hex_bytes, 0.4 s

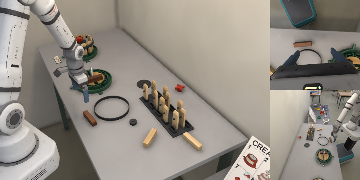R -274 776 1020, 0 100 0, -57 0 82, 110. Base. Camera 896, -1 60 80, 100 2 0

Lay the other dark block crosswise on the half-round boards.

82654AA8F7F77FC7DA00D804800800
